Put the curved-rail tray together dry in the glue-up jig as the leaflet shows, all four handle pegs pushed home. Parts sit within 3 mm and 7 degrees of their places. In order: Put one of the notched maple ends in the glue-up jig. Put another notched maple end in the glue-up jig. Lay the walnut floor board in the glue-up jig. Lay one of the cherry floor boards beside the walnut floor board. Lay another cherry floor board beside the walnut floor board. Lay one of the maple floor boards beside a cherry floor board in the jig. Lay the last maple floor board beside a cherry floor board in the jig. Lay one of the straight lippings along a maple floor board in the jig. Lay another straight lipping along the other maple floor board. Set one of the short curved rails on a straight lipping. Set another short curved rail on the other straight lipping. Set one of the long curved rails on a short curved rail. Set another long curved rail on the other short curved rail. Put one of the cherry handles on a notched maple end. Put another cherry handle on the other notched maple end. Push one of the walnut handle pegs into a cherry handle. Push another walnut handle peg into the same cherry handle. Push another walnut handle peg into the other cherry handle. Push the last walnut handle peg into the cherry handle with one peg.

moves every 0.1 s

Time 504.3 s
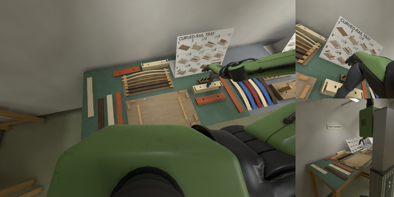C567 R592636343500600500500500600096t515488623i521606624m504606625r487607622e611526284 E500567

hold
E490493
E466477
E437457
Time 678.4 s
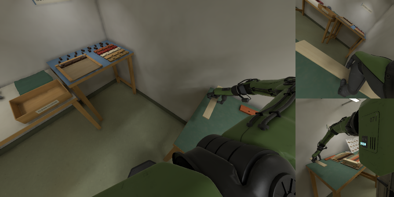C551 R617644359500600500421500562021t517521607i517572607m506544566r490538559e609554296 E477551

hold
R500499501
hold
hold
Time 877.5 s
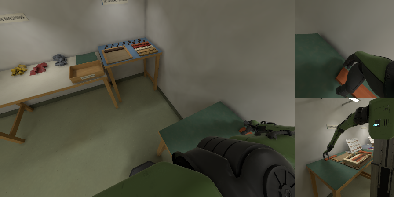C551 R672673317503600502576496564068t515505624i524588626m507588625r490540566e618571268 E477552

R532497461501511499500
R531496460501511499500
R528496461500510499500
R521497469500507499500
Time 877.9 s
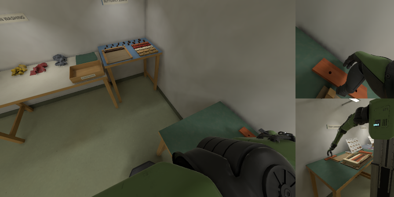C551 R687671299504600503586495550068t515505624i524588626m507588625r490540566e618573261 E477552

R513497481500504499500
R505498492500502499500
R501499497
hold
hold
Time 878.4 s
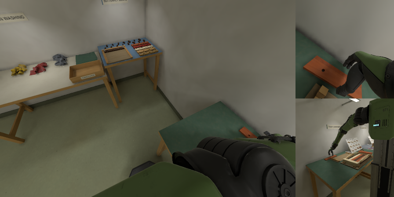C551 R689670295505600503588494548068t515505624i524588626m507588625r490540566e618574259 E477552

R499500501
R498500503
R498499503
R499499502
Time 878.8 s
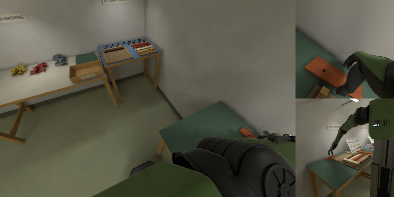C551 R689670296505600503588494548068t515505624i524588626m507588625r490540566e618574259 E477552

hold
hold
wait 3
R499499501
hold
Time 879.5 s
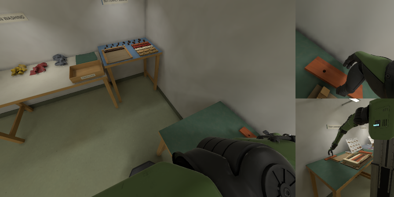C551 R688670297505600503588494548068t515505624i524588626m507588625r490540566e618573259 E477552

hold
hold
R500502500
R500509500e499511498
R500517500e500518499
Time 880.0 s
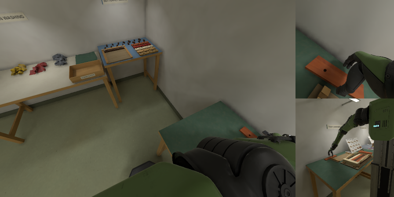C551 R688671297505600503588494548068t515505624i524588626m507588625r490540566e618573259 E477551

R501521500500500500500e500522500
R501519501e500520500
R500513500e500513500
hold
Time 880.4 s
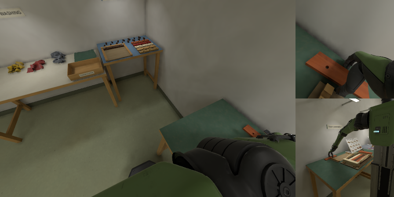C551 R690669297505600503588494548068t515505624i524588626m507588625r490540566e619573260 E477552

hold
hold
Rt500500501
hold
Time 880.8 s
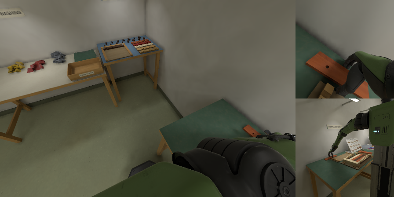C551 R689669297504600502588495548068t515505624i524588626m507588625r490540566e619572260 E477552

Rt500506500i500497500m500495500
Rt500504500
Ri500497500m500495500
Rt500505500i500496500m500501500
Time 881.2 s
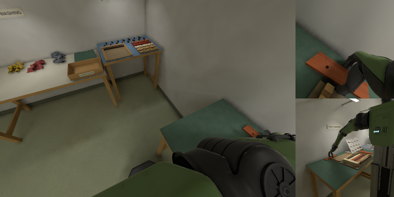C551 R689669297504600502588495548063t515506624i524585626m507584625r490540566e619572260 E477552

hold
Rt500506500i500496500
Ri500501500
hold
Rt500506501
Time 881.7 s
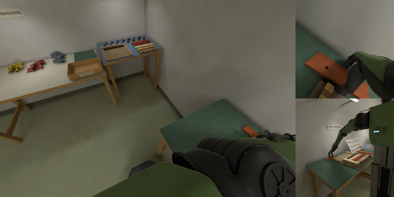C551 R689669297504600502588495548063t515507624i524584626m507586625r490540566e619572260 E477552

hold
Rt500506500
Rt500501500
Rt500506500i500498500m500497500
Rt501512500i499495500m500494500r500501498
Rt501517499i499493499m499493499r500500497
Rt501518499i500494499m500494499r500500497
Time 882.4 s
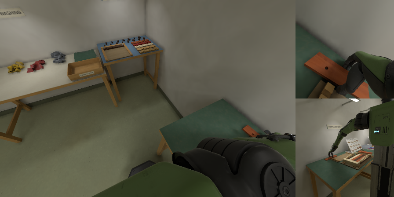C551 R689669297504600502588495548057t515508624i523580626m506580625r490540564e619572260 E477552

Rt501519499i500494499m500495499r500500497
Ri500492499m500493499r500500497
Rr500500497
Rr500501497
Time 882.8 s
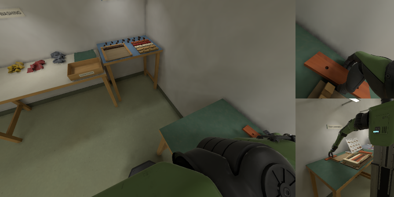C551 R689670297505600503588494548053t515511624i524579625m506579625r490540560e618573260 E477552

Rr500501497
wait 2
Rr500498500
hold
Rr500498501
hold
Rr500499501
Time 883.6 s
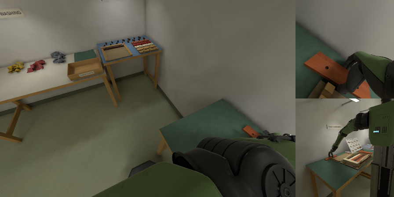C551 R689670297505600503588494548053t514511624i524579625m506579625r490539558e618573260 E477552

hold
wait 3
R500500501e499500499
R500493501e499493499
R500485500e500484499
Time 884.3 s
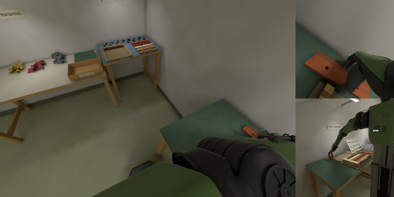C551 R688671297505600503588494548053t515511625i524579625m506580625r490538558e618575259 E477552

R499478499e500478500
R498477499e500479499
R499482500e500484499
hold
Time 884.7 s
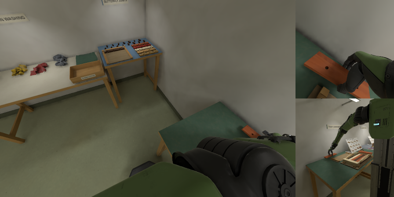C551 R689671297506600503587494548053t515511625i524579625m506580625r490538558e618574259 E477551

hold
hold
hold
hold
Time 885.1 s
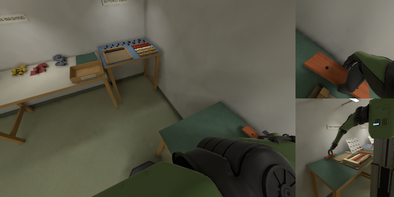C551 R688671297505600503588494548053t515511625i524579625m506580625r490538558e618574259 E477552

R492500513500496500500
R483501527499492501500
R476502537499489501500
R471502541499488501500
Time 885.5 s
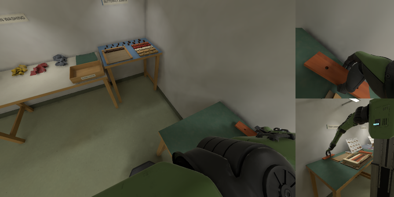C551 R681672308504600502581495558053t515511625i524579625m506580625r490538558e618573263 E477552

R468500543500488501500
R467499541500487501500
R466499539500487501500
R465498538500487501500
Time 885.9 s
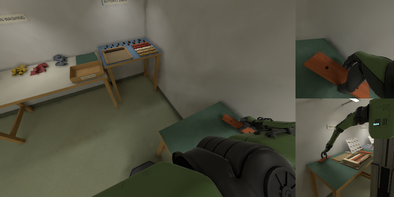C551 R668672324502600502570497571053t515511625i524579625m506580625r490538558e617570270 E477552

R463497538500487501500
R462496536501487501500
R461494535501487501500
R460493533500487500500
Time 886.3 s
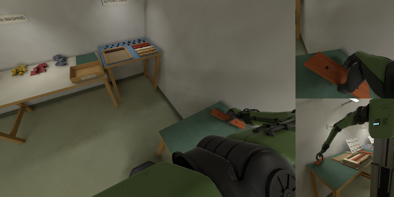C551 R650670342501600503553497585053t515511625i524579625m506580625r490538558e616567277 E477552

R459493531500487500500
R458493530501487501500
R456491529501487501500
R455490527500487500500
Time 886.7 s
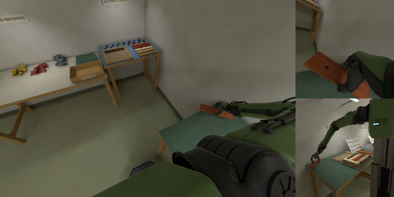C551 R631667354500600504536497593053t515511625i524579625m506580625r490538558e614563284 E477552

R454490524500487500500
R454489521501487500500
R453487520501487500500
R452487517501487500500
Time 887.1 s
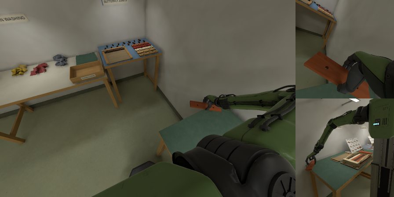C551 R614663362500600504519496598053t515511625i524579625m506580625r490538558e611558291 E477552

R451487515501487500500
R451486513501487501500
R451485510501487501500
R450484507501487500500
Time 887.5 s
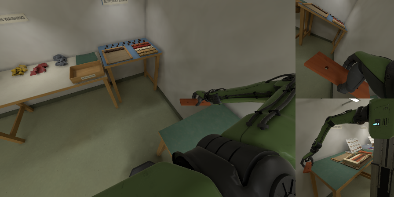C551 R590656368499600505498495600053t515511625i524579625m506580625r490538558e608552298 E477552

R450484504501487500500
R450483501501487500500
R450483498501487500500
R450483495500486500500
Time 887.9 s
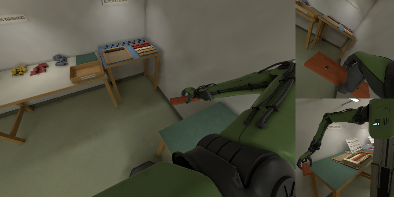C551 R571649369498600506481494598053t515511625i524579625m506580625r490538558e603546304 E477552

R451483491500486500500
R454483489500488500500
R466486490500491500500
R479491492500494500500
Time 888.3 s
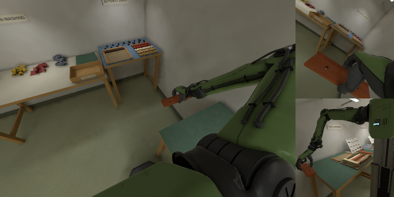C551 R552643365498600506463494593053t515511625i524579625m506580625r490538558e598539310 E477552

R491496496500497501500
hold
hold
hold
